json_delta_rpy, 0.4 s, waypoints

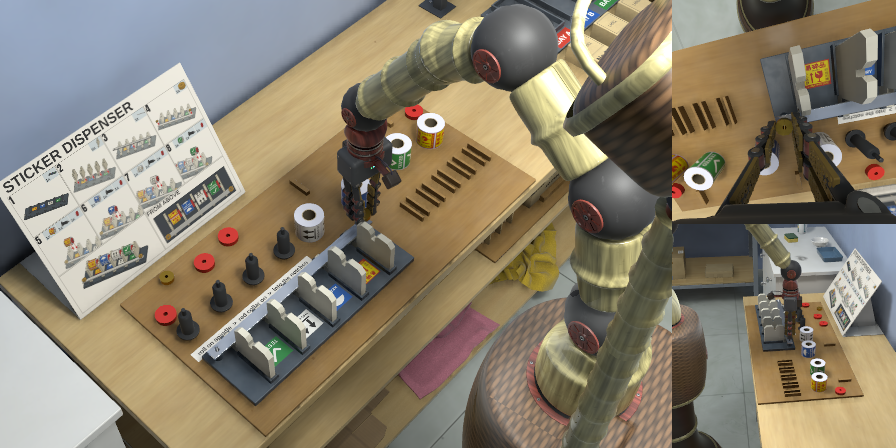R 547 -109 86, 0 -1 -100, 27 96 -1, 24. Base. Camera -102 821 1492, 38 -49 -79, -80 -60 -1

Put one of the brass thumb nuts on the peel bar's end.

{"arm": {"position": {"x": -0.5, "y": 0.4, "z": -1.5}, "rotation": {"roll": 0.0, "pitch": 0.1, "yaw": 0.0}, "grip": 0.11}}
